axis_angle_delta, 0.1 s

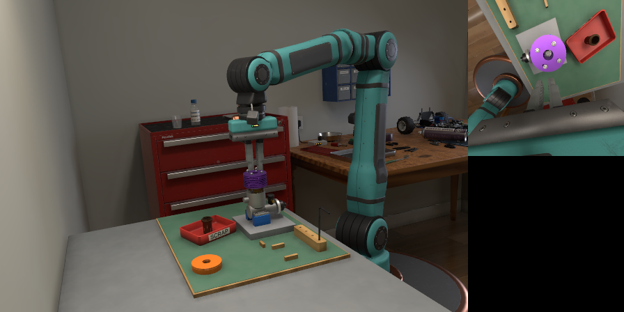R 486 180 144, 0 0 -100, 100 -10 0, 11. Camera 803 1072 372, -28 -94 -20, -95 30 -8

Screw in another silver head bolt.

position: 0.3 1.2 3.8; rotation: 0.00 0.00 1.00 25.4
